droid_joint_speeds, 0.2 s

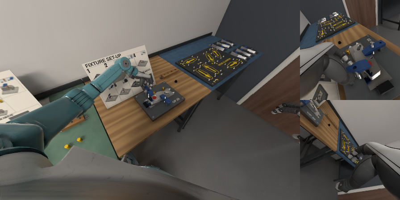R joints -6 43 37 132 60 -79 -22, 398 -420 238, 36 -19 -91, 85 46 25, 77, tips 16 1 124, 24 93 125, 7 93 126. L joints 53 26 -38 66 74 -69 -16, 564 155 99, -23 -27 -94, -77 63 1, 12, tips 16 -28 124, 16 -65 125, 6 -45 63. Torso joints 403. Base. Camera 112 20 574, 60 16 -78, 26 -97 0

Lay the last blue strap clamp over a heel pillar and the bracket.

[0.00, 0.00, 0.00, 0.00, 0.00, 0.00, 0.00, 0.20, 0.000, 0.000, 0.000, 0.000, 0.000, 0.000, 0.000, 0.000, 0.000, -0.02, -0.01, 0.00, -0.06, 0.00, 0.03, -0.06, 1.00, 0.000, 0.000, 0.000, 0.000, 0.000, 0.000, 0.000, 0.000, 0.000, 0.000, 0.000, 0.000, 0.00]
